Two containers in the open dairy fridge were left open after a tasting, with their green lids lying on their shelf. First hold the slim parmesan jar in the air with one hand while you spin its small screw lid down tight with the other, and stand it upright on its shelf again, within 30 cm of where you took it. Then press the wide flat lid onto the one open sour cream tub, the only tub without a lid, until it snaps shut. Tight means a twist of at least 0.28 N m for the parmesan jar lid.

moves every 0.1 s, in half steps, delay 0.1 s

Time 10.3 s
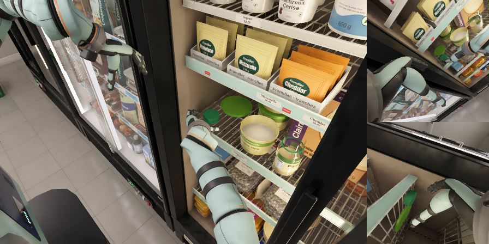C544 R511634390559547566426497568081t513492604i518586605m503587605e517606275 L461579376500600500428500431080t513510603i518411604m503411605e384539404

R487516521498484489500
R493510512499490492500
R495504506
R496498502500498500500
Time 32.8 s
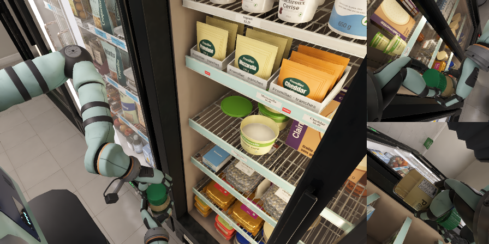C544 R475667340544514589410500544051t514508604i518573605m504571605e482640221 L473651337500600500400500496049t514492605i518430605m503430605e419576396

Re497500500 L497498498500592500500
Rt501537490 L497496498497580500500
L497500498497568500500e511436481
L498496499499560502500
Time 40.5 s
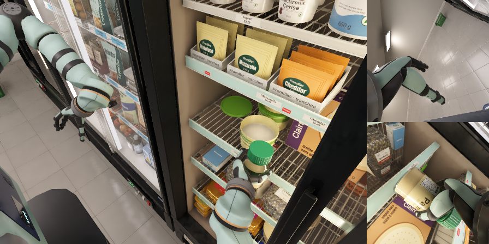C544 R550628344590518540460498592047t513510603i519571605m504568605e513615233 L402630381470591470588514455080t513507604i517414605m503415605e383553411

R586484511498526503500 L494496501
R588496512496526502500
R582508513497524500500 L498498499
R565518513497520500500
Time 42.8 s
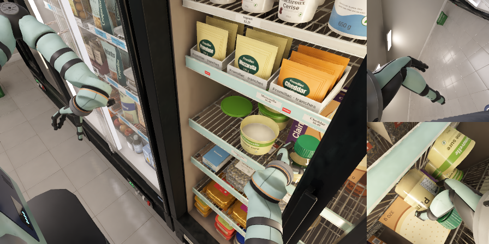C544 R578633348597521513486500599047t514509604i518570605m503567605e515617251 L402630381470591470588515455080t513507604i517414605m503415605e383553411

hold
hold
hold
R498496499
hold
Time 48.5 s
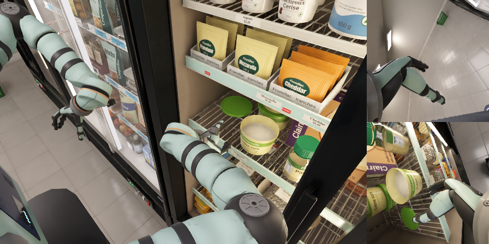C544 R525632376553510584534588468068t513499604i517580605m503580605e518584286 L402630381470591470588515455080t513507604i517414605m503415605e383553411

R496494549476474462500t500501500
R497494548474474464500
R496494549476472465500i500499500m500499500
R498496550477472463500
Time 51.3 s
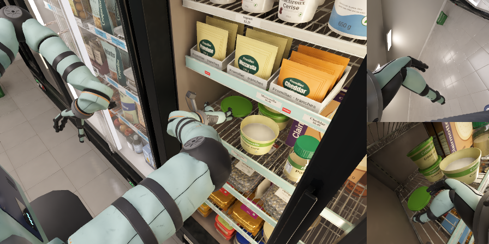C544 R524632406517530594594523476067t513500604i517579605m503579605e505580308 L402634381470591470588515455080t513507604i517414605m503415605e383555411

Re507510498 L498524496e503528502
Re507510498 L500526497e504530501
Re508512496 L500530497e506534502
R500494497e508512496 L500534497e505536504
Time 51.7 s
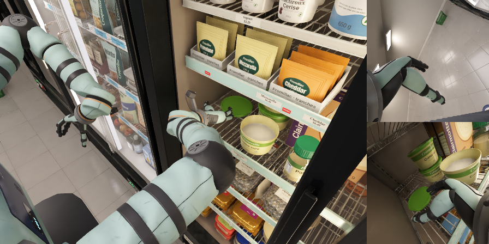C544 R524632406517530594594523476067t513500604i517579605m503579605e506583307 L401641381470591470588515455080t513507604i517414605m503415605e384562411

Re508510496 L500534497e505536504
Re510514497 L500538497e506542505
Re510514497 L500538497e506542505
Re510514497 L498538499e505544506
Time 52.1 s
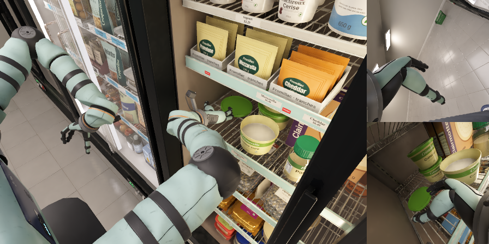C544 R524632406517530594594523476067t513500604i517579605m503579605e508585306 L402650381470591470588515455080t513507604i517414605m503415605e385571412

Re510514497 L498538499e505544506
R500494497501500498500e510516497 L500538497500500500500e507544508
Re510518497 L500534497e505540506
Re510516497 L500534497e505540506
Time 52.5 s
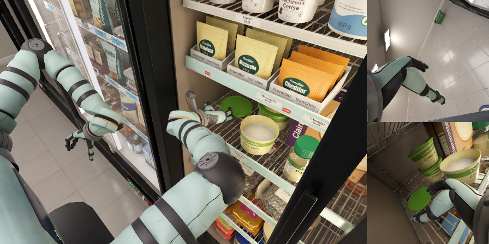C544 R524631406517529594594523476067t513500604i517579605m503579605e510588305 L402659381470591470588515455080t513507604i517414605m503415605e386580414

Re510520497 L500538497e507548508
Re510520497 L500538497e506546509
Re510518497 L500534497e506544509
Re508518499 L500532497e506542509
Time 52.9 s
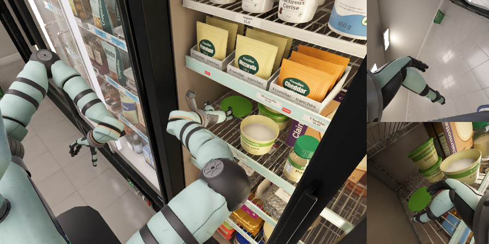C544 R524631406517530594594523476067t513500604i517579605m503579605e513592304 L402668381470591470588515455080t513507604i517414605m503415605e386590416

R498498496e508518499 L498530496e507540508
Re508520499 L498528496e504538508
Re508522499 L498524499e501538508
R501498498e507518498 L500518500e502532507
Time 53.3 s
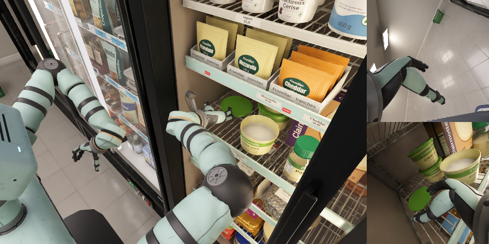C544 R524632406517529594594523476067t513500604i517579605m503579605e515596304 L401674381470591470588515455080t513507604i517414605m503415605e386599418

Re504514501 L500514497e504522505
L498512496e505516504
R498500496 L498510496e505514504
Le503510502
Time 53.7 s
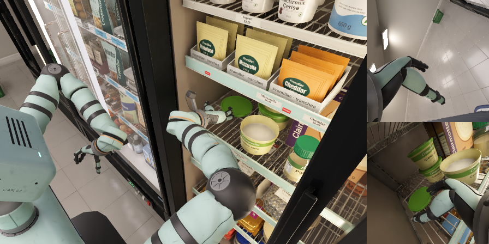C544 R524631406517529594594523476067t513500604i517579605m503579605e515597303 L402677381470591470588515455080t513507604i517414605m503415605e386603419

hold
hold
hold
E500493
E500471
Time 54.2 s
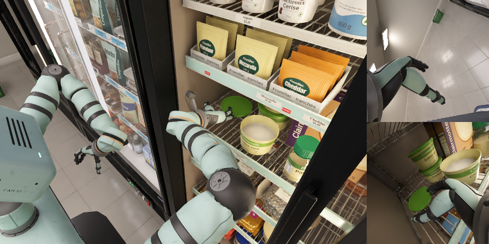C544 R524632406517529594594523476067t513500604i517579605m503579605e515598303 L402678381470591470588515455080t513507604i517414605m503415605e386603419

E500442
E500420
L500498497 E500419
E500440
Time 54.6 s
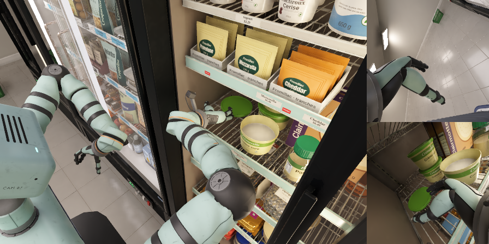C544 R524632406517529594594523476067t513500604i517579605m503579605e515598303 L401678381470591470588515455080t513507604i517414605m503415605e386603419

hold
hold
hold
hold
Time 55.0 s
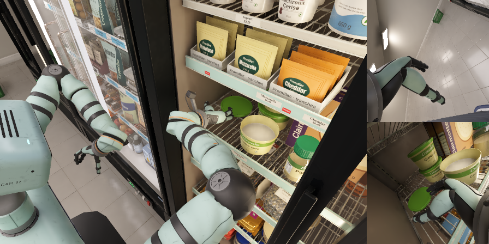C544 R524632406517529594594523476067t513500604i517579605m503579605e515598303 L402678381470591470588515455080t513507604i517414605m503415605e387603419

hold
hold
R509502502500502500500
R521506505502506501500
R536512512502510501500
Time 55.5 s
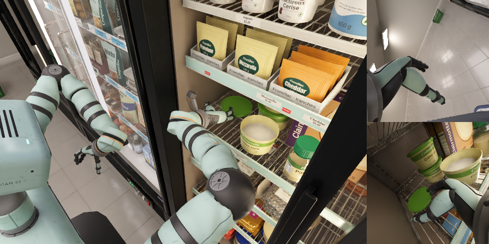C544 R526633407519529594594523474067t513500604i517579605m503579605e515599304 L401678381470591470588515455080t513507604i517414605m503415605e387603419

R548518515501512498500
R553522519501514498500
R556522519503514500500
R551522518503514500500
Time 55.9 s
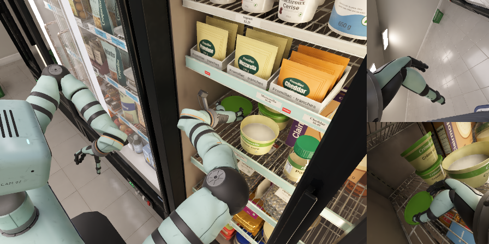C544 R538638412528528592591523465067t513500604i517579605m503579605e514605309 L402678381470591470588515455080t513507604i517414605m503415605e387603419

R547520517500512500500
R537518514500508500500
R523516512
R509512512501498498500
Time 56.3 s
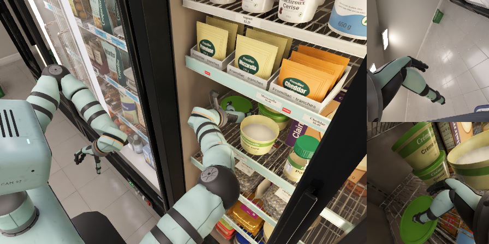C544 R546643416533528590589523460067t513500604i517579605m503579605e511611314 L402678381470591470588515455080t513507604i517414605m503415605e387603419

R498508513501494498500
R488502513500488500500
R483500513500486500500
R486498509502488501500
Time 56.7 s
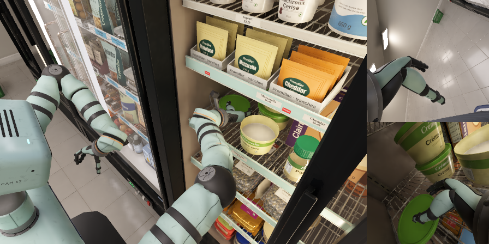C544 R544644420527528592591523467067t513500604i517579605m503579605e510612316 L401678381470591470588515455080t513507604i517414605m503415605e386603419

R489498505502492501500
R494498501500496500500
hold
Rm500499501
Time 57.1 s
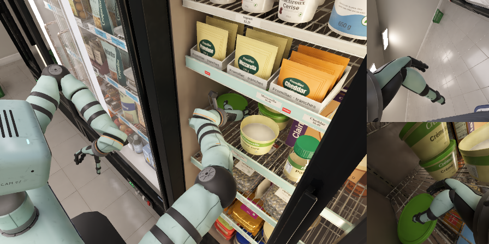C544 R543644421523528593593523470067t513500604i517579605m503579605e511612316 L402678381470591470588515455080t513507604i517414605m503415605e387603419

hold
R498496499502500501500
R498490499507500508500
R496482499515500513500
R498474496520500520500
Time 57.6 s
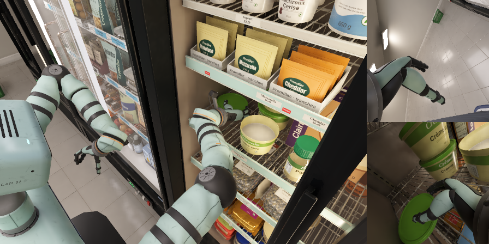C544 R543643421522525594592528471067t513500604i517579605m504581606e511612315 L402678381470591470588515455080t513507604i517414605m503415605e387603419

R502472494525500523500m500496500
R502472494527500525500m500495500
R501472496527498525500m499494500
R501472496527498525500m499493500
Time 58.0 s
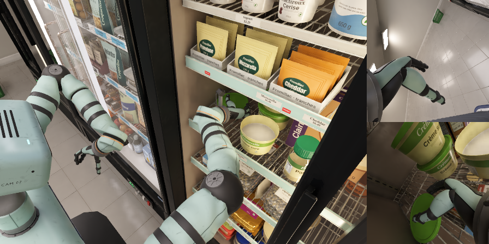C544 R544637420520511597585548477068t513500604i517579605m504582605e515611311 L402678381470591470588515455080t513507604i517414605m503415605e387603419

R499474494527500525500
R498474496527500525500m499492499
R497476498525498526500m498492499
R496476499525498526500m498492500
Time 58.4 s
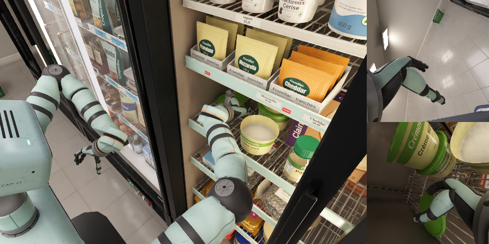C544 R545631419519496598574566488067t513500604i517579605m505580605e518612307 L402678381470591470588515455080t513507604i517414605m503415605e387603419

R496478502527498525500m497493500
R496480502527498525500m497493501
R494482501525498526500
R494482501527498525500m497498501
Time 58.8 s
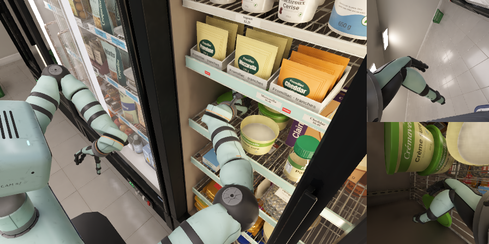C544 R545626418521481596561579503064t513500604i517579605m504574605e520614304 L402678381470591470588515455080t513507604i517414605m503415605e387603419

R494484501527500525500m497501501
R493486502525500526500m497504500
R495490504527498527500m497505500
R494492505527498525500m498507500
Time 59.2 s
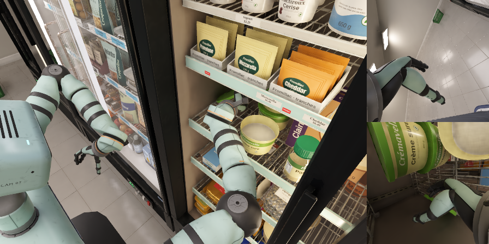C544 R545623418526467591545587519063t513500604i517579605m503571605e521618303 L402678381470591470588515455080t513507604i517414605m503415605e387603419

R492494504527500525500m498508500
R491494506527500525500m498509500
R493494502523500522500t500503500i500496500m501499500
R497500500512500514500t500505500m502497500
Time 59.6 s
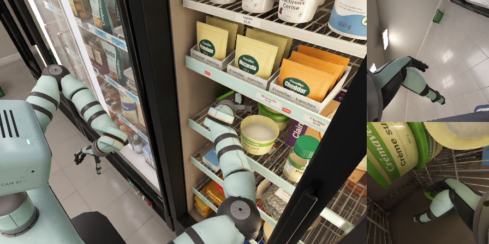C544 R544621420533455583528589537067t513500604i517579605m501579605e522624303 L402678381470591470588515455080t513507604i517414605m503415605e386603419

R499506502499500504500t500503500i500497500m502498500
R498510503488500499500t500505500i500496500m501495500
R498512503480500497500t500505500m500498500
R499512504474500495500t500503500m500498500
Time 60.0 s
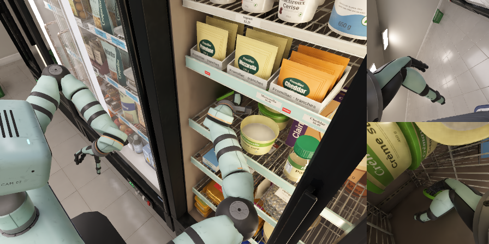C544 R544624421535459584525591534057t513505604i517574605m503575605e521622305 L402678381470591470588515455080t513507604i517414605m503415605e387603419

R501512506471500496500t500505500i501494500m500495500
R501512506468502496500t500505500
R500514503465502497500i500495500m500493500
R500514503464502498500t500505500i500495500m500495500
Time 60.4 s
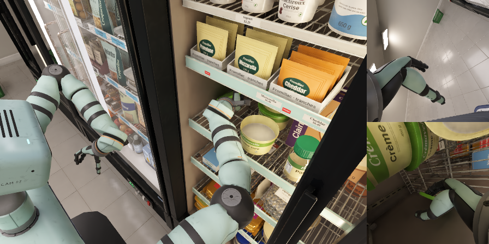C544 R545628423535478591528595513046t513510604i518568605m503570605e517615309 L402678381470591470588515455080t513507604i517414605m503415605e387603419

R502512501465502497500i500495500m500493500
R502510501465500497500t500504500i500495500
R503510500467500498500t500506500i500495500m500493500
R502508497474502498500t500509500i500495500
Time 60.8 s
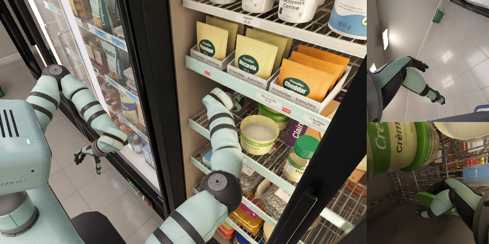C544 R546632424535502594530594487036t513514604i518562605m503563605e510612316 L402678381470591470588515455080t513507604i517414605m503415605e387603419

R502508497478502499500t500506500i500494500m500495500
R504506495483502500500t500506500m500495500
R501506496488500499500t500505500i500494500m500493500
R499504494494500501500m500495500
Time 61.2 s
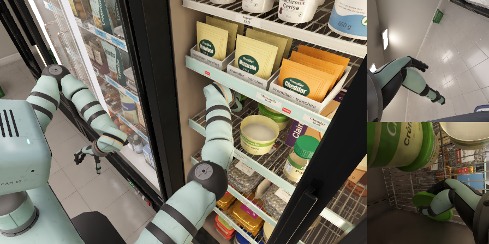C544 R546635424535516592531591472022t513522604i518556605m503557605e505613321 L401678381470591470588515455080t513507604i517414605m503415605e387603419

R500502493t499504500i500495500m500495500
R500502493499500502500t499504500i500495500m500495500
R502500494t500504500i500495500m500495500
R501498496499500502500t500504500i500495500m500495500
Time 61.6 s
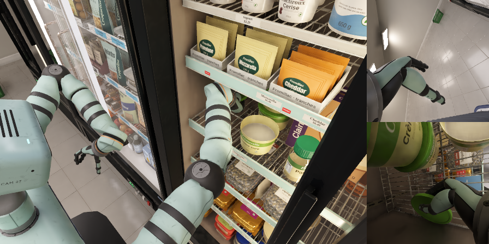C544 R547636424535519592530591470011t513527605i518550605m503550605e505613321 L402678381470591470588515455080t513507604i517414605m503415605e387603419

Rt500505500i500495500m500495500
Rt500505500i500495500m500494500
Rt500505500i500495500
Rt500502499i500498499m500499499
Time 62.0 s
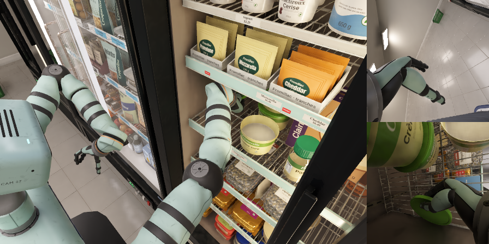C544 R547636424535520592529591470002t513531605i518545606m503545606e504613321 L401678381470591470588515455080t513507604i517414605m503415605e387603419

Rt501507497i499496498m500498498
R498498493t501512495i499494496m500497497
Rt502514495i499492497m501495498
Rt501513495
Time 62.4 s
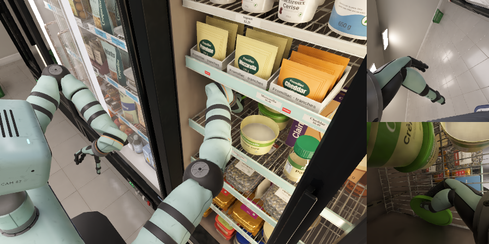C544 R547636424535519592529591470000t513532604i517544605m503544605e505613321 L401678381470591470588515455080t513507604i517414605m503415605e387603419

hold
hold
hold
R496496495
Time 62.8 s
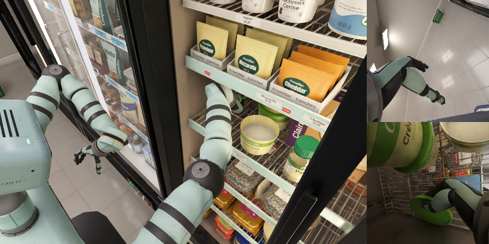C544 R547636424535519592529591470000t513533604i517544605m504544606e505613321 L401678381470591470588515455080t513507604i517414605m503415605e387603419

hold
hold
hold
R500498490502500501500
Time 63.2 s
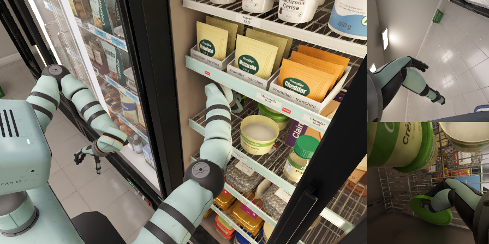C544 R547636424535519592529591470000t513533604i517544605m504544606e505613321 L402678381470591470588515455080t513507604i517414605m503415605e387603419

R501498486506502502500
R498496479512504501500
R493494472514504501500e536490462
R484492464517506497500
